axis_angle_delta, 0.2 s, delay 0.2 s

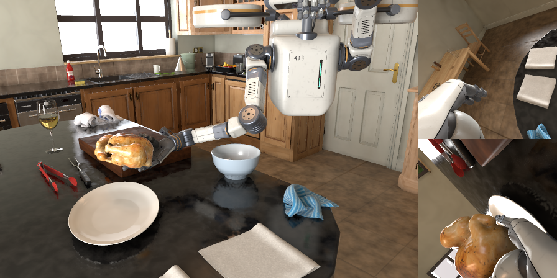R 357 -585 156, 70 -45 56, 36 -45 -81, 94, tips 9 14 126, 25 134 107, 2 111 124, -18 107 121, -32 112 97. L 433 -82 547, 0 0 -100, -100 0 0, 96, tips 15 12 123, 21 -106 124, 4 -106 125, -13 -107 122, -28 -104 102. Camera 1382 -249 511, -95 -9 -31, -9 100 -2

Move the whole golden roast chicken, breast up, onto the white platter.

right position: 7.8 0.9 -1.9; rotation: 0.12 0.19 0.97 8.8; gripper: 7.7; thumb: -0.1 2.5 -0.4; index: -0.1 -0.5 0.4; middle: 0.3 -2.0 0.3; ring: 0.1 -2.0 0.3; little: 0.0 0.0 0.0
left position: -0.1 0.2 0.0; rotation: -0.80 -0.60 0.07 0.1
